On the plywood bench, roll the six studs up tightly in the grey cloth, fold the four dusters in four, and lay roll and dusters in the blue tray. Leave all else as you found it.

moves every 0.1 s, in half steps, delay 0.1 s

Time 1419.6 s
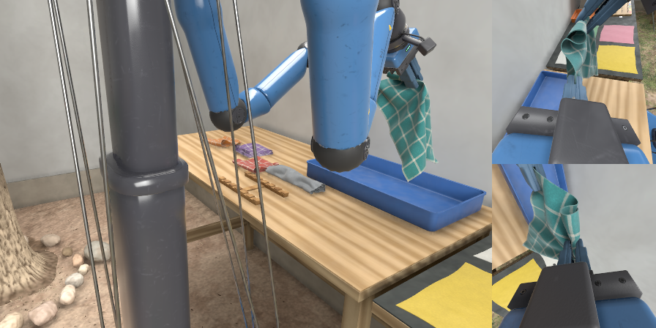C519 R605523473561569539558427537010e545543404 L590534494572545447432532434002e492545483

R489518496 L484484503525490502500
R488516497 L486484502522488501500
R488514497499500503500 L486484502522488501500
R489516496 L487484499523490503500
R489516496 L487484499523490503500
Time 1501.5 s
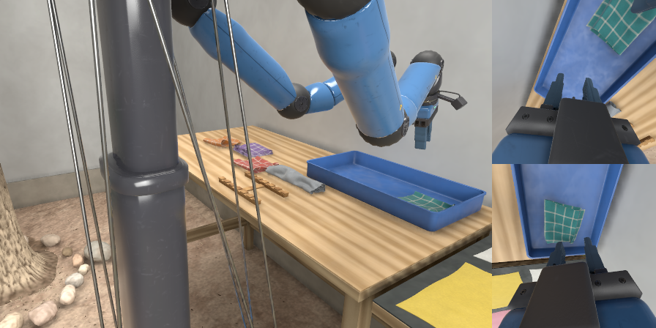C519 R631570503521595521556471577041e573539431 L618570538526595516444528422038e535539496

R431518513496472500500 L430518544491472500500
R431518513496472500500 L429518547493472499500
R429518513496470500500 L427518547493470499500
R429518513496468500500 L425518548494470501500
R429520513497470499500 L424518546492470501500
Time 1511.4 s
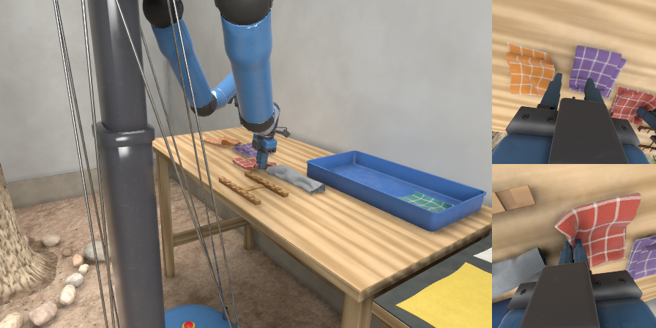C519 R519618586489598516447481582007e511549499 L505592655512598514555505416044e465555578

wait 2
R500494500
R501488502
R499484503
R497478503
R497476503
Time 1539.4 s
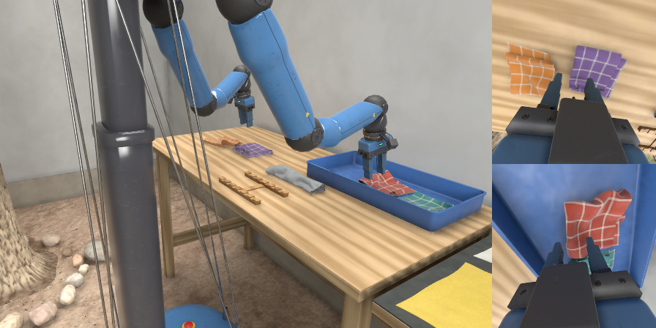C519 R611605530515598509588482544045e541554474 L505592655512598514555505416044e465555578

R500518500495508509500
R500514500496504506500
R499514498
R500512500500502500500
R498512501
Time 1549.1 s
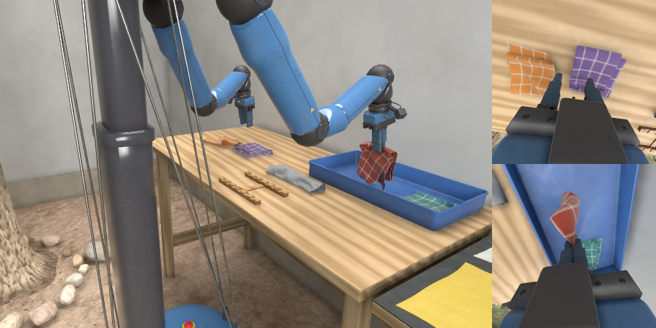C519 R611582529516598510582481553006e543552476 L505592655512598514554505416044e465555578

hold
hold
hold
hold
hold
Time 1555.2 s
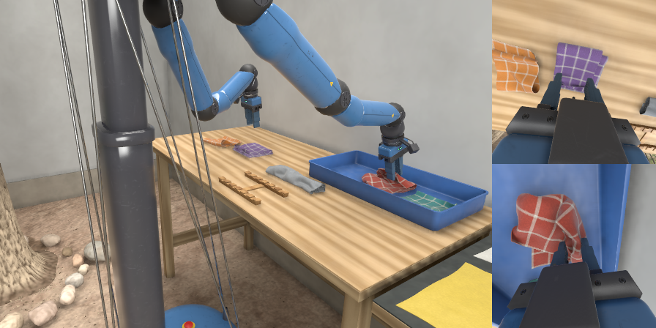C519 R634609543525596516580471552031e558534486 L513590644512598514554505416044e467557572

R494464496 L521498469
R493462494 L522500471
R493462494500500500503 L522500471
R491468495 L523500468500502500500
R492474497 L527500466500504500500
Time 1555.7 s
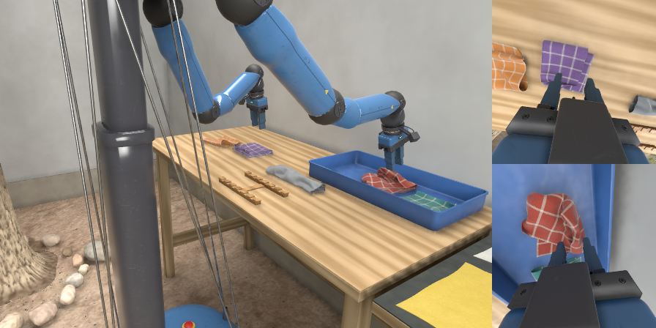C519 R632600542525596516580470552034e555540483 L519589636512598514554505416044e468559567

R493484494 L529500466500506500500
R493490494501502502500 L530500463
R491494495501506502500 L531500462498506501500
R491494495501508502500 L533500461498508501500
R491494495502510504500 L535500461500508500500
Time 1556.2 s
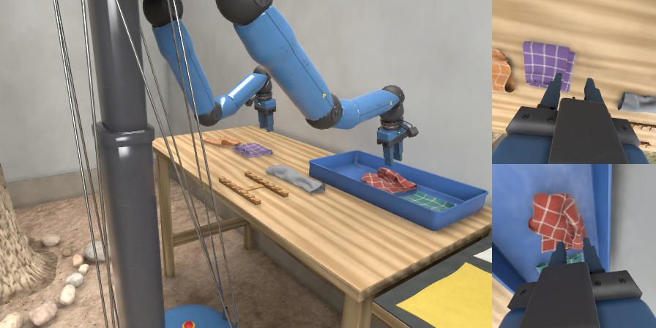C519 R630596541524596516582471550034e553542482 L527590626512599513550505413044e470560563

R489494494502512505500 L535500461500508500500
R489496494504516505500 L537500460497508499500
R489496494504520505500 L539500459497510499497
R489494494505522507500 L539500459500510500500
R489494494506524508500 L538500457500510500500
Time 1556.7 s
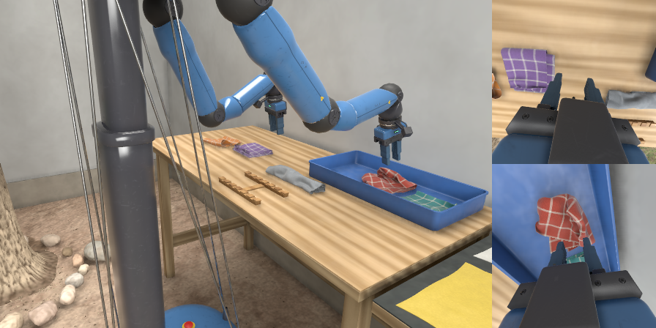C519 R627595539522596516590473536034e551544481 L538590614513599511542504409044e473560559

R488496492506526508500 L540500456498512501500
R486496493506528508500 L541500458498512501500
R487496495506528508500 L541500458500512500500
R487496495506530508500 L540502456499512498500
R486496493504532509500 L540502456497512499500
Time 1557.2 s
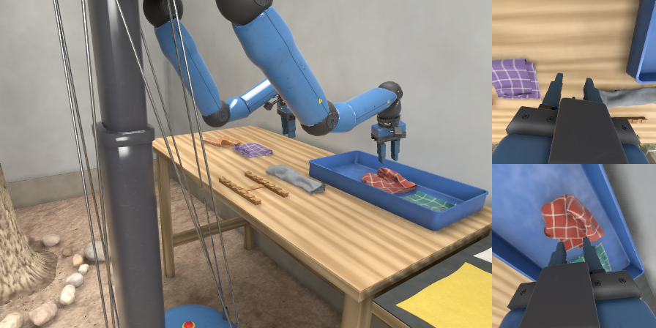C519 R623594538519597516597479510034e550546479 L549590603513599509532504405041e478559556

R486496493505532511500 L541500458498512501500
R487498495505534511500 L542500457500512500497
R486498493505534511500 L541502458499512498500
R487496495507534510500 L539502459499512498500
R487496495504536509500 L540500461500512500500
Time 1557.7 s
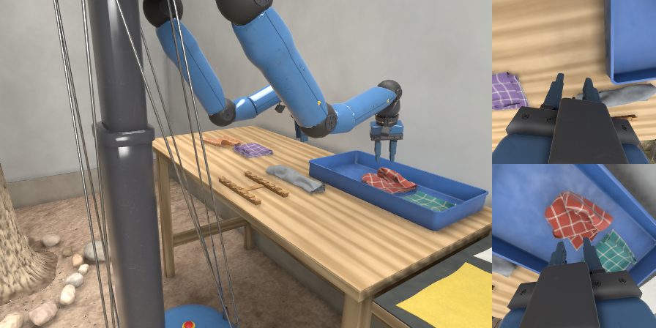C519 R620593536514598515597490477034e549547479 L560591591514599506521503402038e483558553

R487496495504536509500 L538500462498512501500
R487498495505534511500 L536500462497512499500
R487498495503534512500 L537500464499512498500
R489498494502534510500 L537500464500512500497
R489498494502534510500 L535500465500512500500
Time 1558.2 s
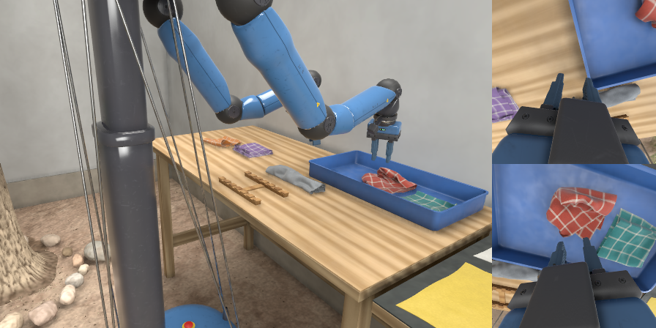C519 R616592535510598515584500446034e548548478 L571591581515599504510503401038e489555550

R489498494502532510500 L533500466499512498500
R489498494501530508500 L530502469499510498500
R489500496501530508500 L529500472499510498500
R490500498501528508500 L527500473500510500500
R489498496501526508500 L526502474500508500500
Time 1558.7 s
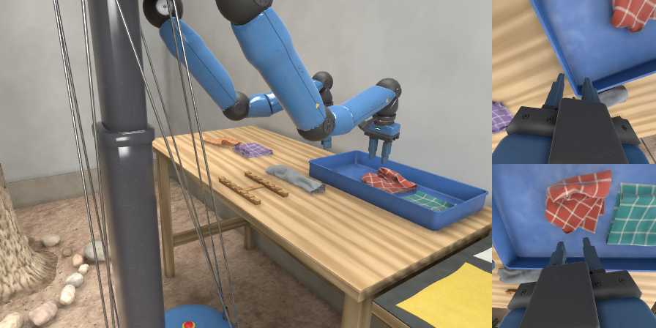C519 R613592533506599514563507423034e547549477 L580592572516599502499502400035e495552548

R491498495501524506500 L523500477499508498500
R494498496502522505500 L519500479499508498500
R493498499502520505500 L518500481500506500500
R493498499500516504500 L515500485500506500500
R497500499499510503500 L509500492
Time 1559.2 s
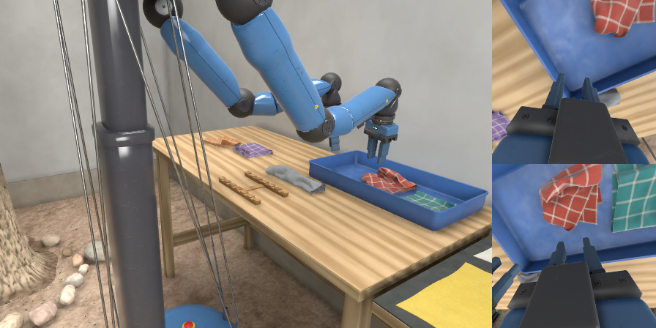C519 R611592532503599515545512411034e547550476 L586592566516599501492502400035e500549546

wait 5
L498498501
hold
hold
hold
L500500500 B500497500
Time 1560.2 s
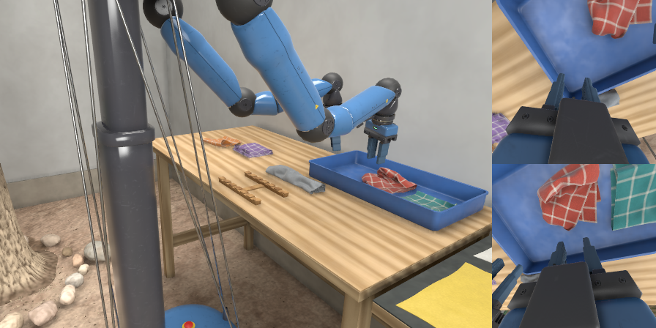C519 R611592532503599514542512410034e547550476 L586592566516599501491502400035e500548546

B500486500
B500472500
R503500492 B500460500
B500454499
B500452499
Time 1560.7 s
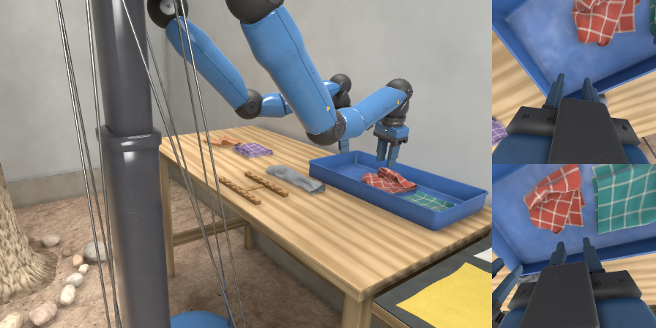C519 R618592522503599514542511410034e553550467 L593592555516599500491502400035e506548537

B500458499
B500468500
B500482500
hold
hold
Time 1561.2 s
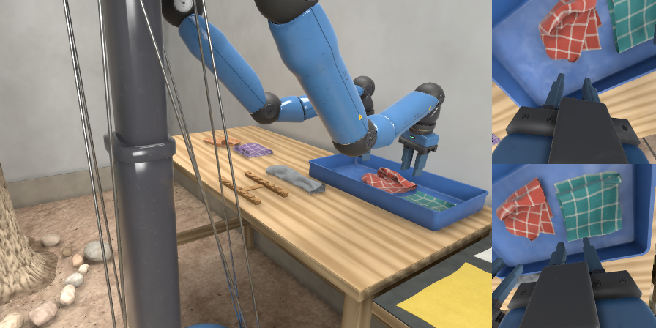C519 R628592505503599515542512410034e564550450 L604592538516599501491502400035e517548520

hold
hold
hold
R503502497 L503504497503506501500
R500504500 L504508498503514501497
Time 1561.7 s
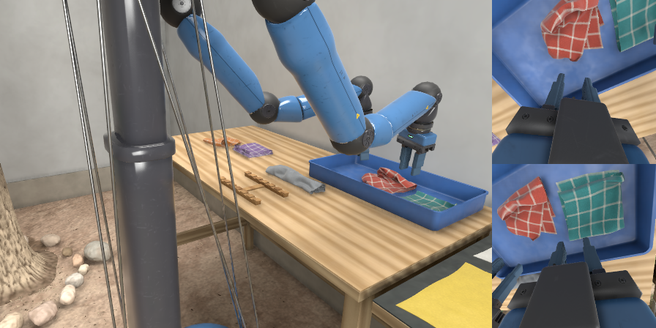C519 R628592506503599514542512410034e563550450 L603592539516599501490502401035e517548520

R499504503501500502500 L503510501503520501500
R499506503 L504512500503524501500
R503508501 L505516498505528502500
R502510499501500502500 L507518497505532502500
R502510499 L507520497505534502500
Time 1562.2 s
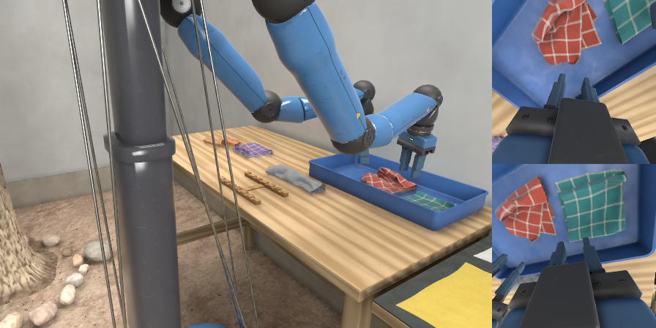C519 R628594507502599515542512410034e564550450 L604595539515599501471505404032e519547520

R502510499501502502500 L507522497505536502500
R503510501 L507522497505538502500
R501510502501500502500 L508520499505536502500
R501510502 L508520499505534502500
R502510499501500502500 L507520497505534502497
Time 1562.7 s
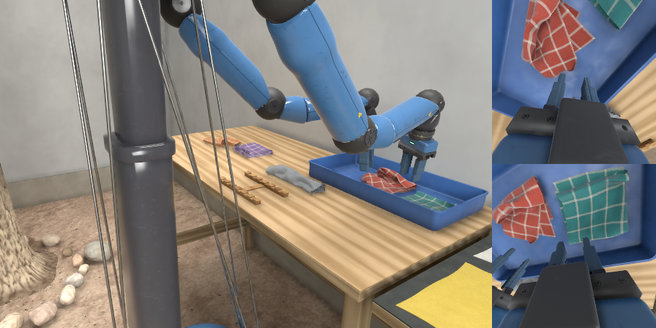C519 R629597507500599515541514410034e565549450 L607602538513599501438509422032e521544520

R500510500 L507516497505530502500
R500508500501500502500 L505514498504526500500
R500504500 L504512498503522501497
R500504500 L502510499501516502500
L502502499500508500500
